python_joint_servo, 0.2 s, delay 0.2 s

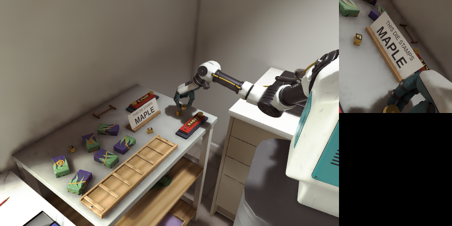R joints 22 38 74 53 -67 -32, 519 -466 929, 0 -1 -100, 94 33 0, 18, tips 15 31 124, 24 64 125, 6 63 124, -10 40 58, -21 40 53. Torso joints 462. Base. Camera 144 562 1654, 33 -75 -58, -90 -43 4
arm.servo_j([0.378, 0.656, 1.300, 0.923, -1.162, -0.551])
arm.gripper.move(0.018)
arm.move_thumb(0.015, 0.031, 0.124)
arm.move_index(0.024, 0.064, 0.125)
arm.move_middle(0.006, 0.063, 0.124)
arm.move_ring(-0.010, 0.040, 0.058)
arm.move_little(-0.021, 0.040, 0.053)
torso.move(0.462)
base.move(0.000, 0.000, 0.000)

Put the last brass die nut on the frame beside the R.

arm.servo_j([0.326, 0.648, 1.493, 1.159, -1.463, -0.946])
arm.gripper.move(0.003)
arm.move_thumb(0.016, 0.045, 0.119)
arm.move_index(0.023, 0.056, 0.122)
arm.move_middle(0.006, 0.058, 0.122)
arm.move_ring(-0.010, 0.042, 0.056)
arm.move_little(-0.021, 0.042, 0.051)
